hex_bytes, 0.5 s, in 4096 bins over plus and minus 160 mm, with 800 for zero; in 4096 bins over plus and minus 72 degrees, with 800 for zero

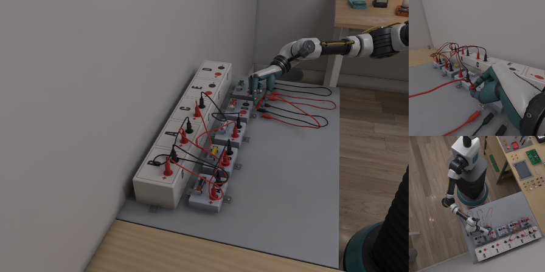R 165 683 1022, -18 71 -68, -93 -35 -12, 1, tips 16 36 125, 16 58 127, 7 45 63, -10 43 57, -22 42 51. Base. Camera 1576, -1 63 78, 100 2 0

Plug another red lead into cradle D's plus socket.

6BE97C7967DA7F4ADDFFF8078537DC8087BA7DB8008008008017FF7F2800800800800800800
